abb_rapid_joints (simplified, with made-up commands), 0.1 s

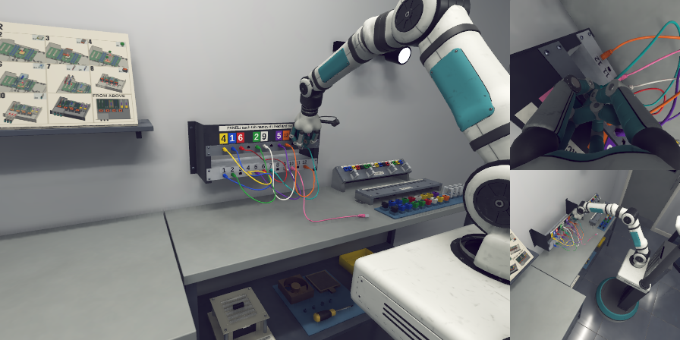R joints 4 31 81 -18 43 -81, 769 -105 1119, 42 -24 -88, 10 97 -22, 8, tips 0 -1 138, -14 5 115, 6 13 138, -7 20 143, 20 7 90. Torso joints 703. Base. Camera -106 509 1308, 88 -40 -27, -41 -91 2
MoveAbsJ [4.3,30.8,81.0,-17.6,43.0,-81.3], v10, fine, tool0;
g_MoveTo 7.7;
Set_thumb [0.0,-0.5,138.4];
Set_index [-13.8,4.7,115.1];
Set_middle [6.2,12.8,137.8];
Set_ring [-6.6,19.6,142.7];
Set_little [20.5,7.2,89.9];
Set_torso [703.0];
Set_base [0.0,0.0,0.0];

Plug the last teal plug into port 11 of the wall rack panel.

MoveAbsJ [4.2,29.8,82.7,-18.0,39.6,-79.3], v80, fine, tool0;
g_MoveTo 8.0;
Set_thumb [0.0,19.8,115.5];
Set_index [-18.8,6.3,106.7];
Set_middle [1.6,1.5,130.9];
Set_ring [-6.6,12.2,139.4];
Set_little [19.9,6.6,93.1];
